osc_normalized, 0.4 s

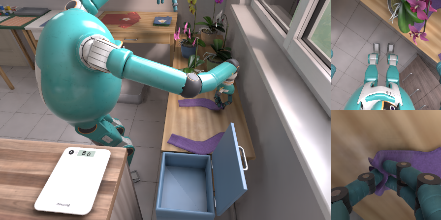R 575 -362 787, 0 1 -100, -39 92 1, 0, tips 0 -11 147, 12 4 148, -12 5 148. L 439 -10 1221, 0 0 -100, 0 -100 0, 126, tips 0 75 145, 12 -74 147, -12 -74 147. Base. Camera -74 -920 1505, 35 64 -69, 87 -49 -1

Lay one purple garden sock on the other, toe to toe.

[-0.128, 0.177, 0.443, 0.000, 0.000, 0.000, 1.00, 0.000, 0.213, -0.140, 0.000, -0.127, -0.094, 0.000, -0.128, -0.094, 0.000, 0.000, 0.000, 0.000, 0.000, 0.000, -1.00, 0.000, 0.000, 0.000, 0.000, 0.000, 0.000, 0.000, 0.000, 0.000, 0.000, 0.000, 0.000]
